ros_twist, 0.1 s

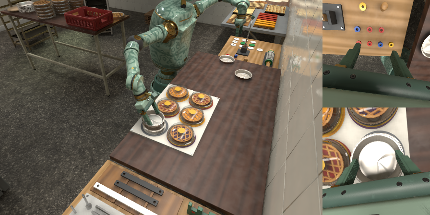R 301 -785 69, 44 3 -90, 9 -100 1, 83. L 474 333 139, 9 -1 -100, -17 -99 0, 68. Base. Camera 678 -1430 790, -35 67 -66, 89 46 0

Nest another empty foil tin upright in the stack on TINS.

right_twist: {linear: {x: 0.023, y: -0.011, z: -0.073}, angular: {x: 0.00, y: 0.00, z: 0.00}}
right_gripper: {position: 0.085}
left_twist: {linear: {x: 0.000, y: 0.000, z: 0.000}, angular: {x: 0.00, y: 0.00, z: 0.00}}
left_gripper: {position: 0.068}
cmd_vel: {linear: {x: 0.000, y: 0.000}, angular: {z: 0.00}}
